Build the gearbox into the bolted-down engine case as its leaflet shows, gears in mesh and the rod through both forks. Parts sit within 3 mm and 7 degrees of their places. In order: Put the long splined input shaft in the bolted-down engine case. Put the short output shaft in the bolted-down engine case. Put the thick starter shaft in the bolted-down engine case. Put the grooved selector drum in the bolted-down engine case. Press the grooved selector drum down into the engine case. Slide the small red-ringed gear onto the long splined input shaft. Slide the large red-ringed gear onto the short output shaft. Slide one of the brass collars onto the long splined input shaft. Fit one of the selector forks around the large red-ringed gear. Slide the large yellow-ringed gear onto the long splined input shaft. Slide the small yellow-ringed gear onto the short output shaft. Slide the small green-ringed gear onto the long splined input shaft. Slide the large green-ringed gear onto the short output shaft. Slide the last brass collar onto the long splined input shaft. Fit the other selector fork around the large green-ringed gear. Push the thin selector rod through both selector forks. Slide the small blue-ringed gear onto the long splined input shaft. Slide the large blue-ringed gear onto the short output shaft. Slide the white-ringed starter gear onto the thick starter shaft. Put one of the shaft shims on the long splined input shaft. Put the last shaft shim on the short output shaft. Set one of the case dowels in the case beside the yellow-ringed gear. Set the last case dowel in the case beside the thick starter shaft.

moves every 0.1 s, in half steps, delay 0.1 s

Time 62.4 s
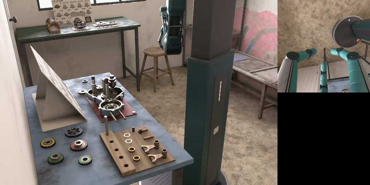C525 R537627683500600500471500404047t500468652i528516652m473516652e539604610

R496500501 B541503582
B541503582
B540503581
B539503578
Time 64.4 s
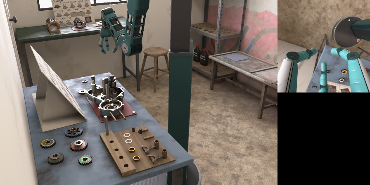C525 R448627675500600500526500403047t500468652i528516652m473516652e486604613

R477484488500496500500t500492500i507504500m493504500
R450488473500490500500t500487500i511506500m488507500
R427500461500486500500t500487500i512507500m488507500
R411510452500482500500
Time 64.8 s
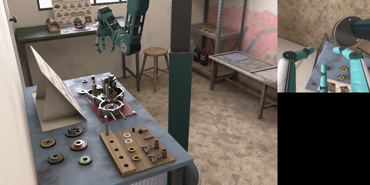C525 R443625672500600500529500404062t500460652i534519653m467519652e484603614

R407512449500480500500
R407514449500480500500
R405514449498480502500
R405514449498482502500
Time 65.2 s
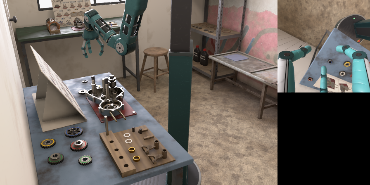C525 R424627662501600500542500409079t500452652i541524652m459524652e478602612

R405516449500482500500
R405516449500480500500
R405514449500480502500
R407514449498480502500
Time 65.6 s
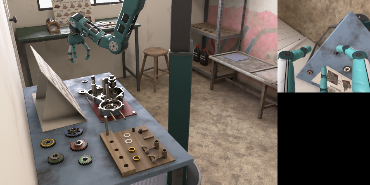C525 R402631650501600500555500417079t500452652i542524652m459524652e468599611

R407514449498480502500
R407516449500480502500
R407518449500482502500
R409526450500482502500
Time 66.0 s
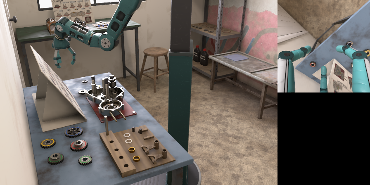C525 R383634639501600500566500425079t500452652i542524652m459524652e457594609

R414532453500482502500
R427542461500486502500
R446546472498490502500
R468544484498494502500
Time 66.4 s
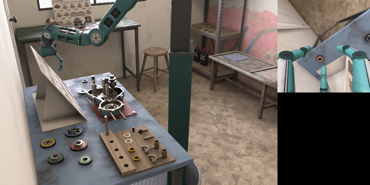C525 R366641630501600500574500433079t500452652i542524652m459524652e445587607

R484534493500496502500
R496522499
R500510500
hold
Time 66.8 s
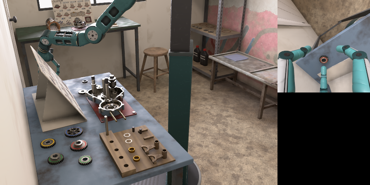C525 R363648628500600500576500435079t500452652i542524652m459524652e441583606

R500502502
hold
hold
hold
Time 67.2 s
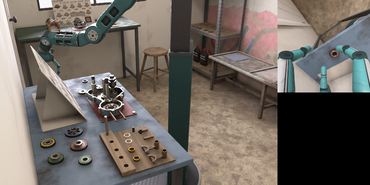C525 R363648629500600500576500435079t500452652i542524652m459524652e441583606

hold
hold
R506486499500502500500t500503500i498499500m502499500
R514474499500506500500t500508500i493496500m507496500
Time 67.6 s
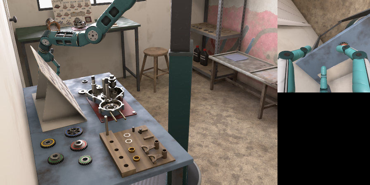C525 R363648629500600500576500435079t500452652i542524652m459524652e441583606

R538470497500516500500t500512500i490494500m510494500
R560478497500524500500t500512500i490494500m510494500
R573490496498528498500t500504500i496498500m503498500
R569502497498528498500t500506499i491495498m509495498
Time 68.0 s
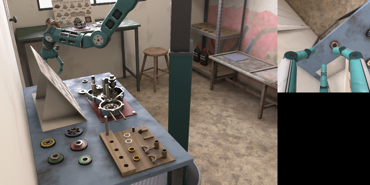C525 R372642628499600500567501426055t500465652i532518653m468518652e448589605

R551512499500522498500t500502500i498499500m502499500
R531518500502512498500t500504500i496498500m504498500
R513516502500506498500t500508498i490494497m510495497
R504510499t500501500i499499500m501499500
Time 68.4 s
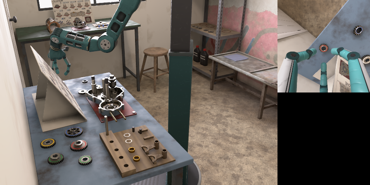C525 R381645628500600500557500418046t500469652i528516652m473516652e456594604

R500504500500500500500t500505499i493496498m507496498
Rt500497502i504502502m496502502
Rt500497501
hold
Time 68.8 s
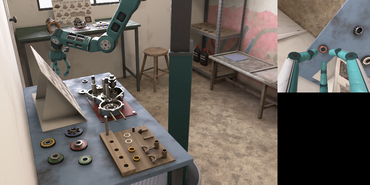C525 R381646628500600500557500418036t500473651i522513651m478513651e456595604

R500502500
R498514502
R496528503
R498540502
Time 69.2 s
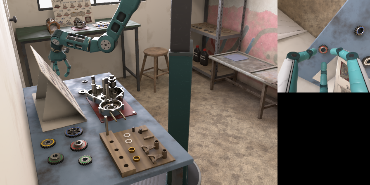C525 R381648628500600500557500418044t500469652i526515653m474515652e456595604

R498544500
R500538500
R500526500
R500512500
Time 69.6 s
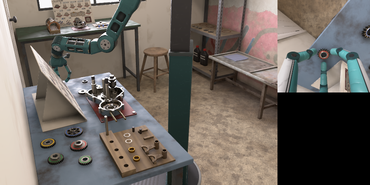C525 R381656628500600500557500418044t500469652i526515653m474515652e456594604

hold
R500500500
hold
Rt500502500i497499500m502499500
Rt500505500i496497500m504498500
hold
Rt500505500i495497500m504498500
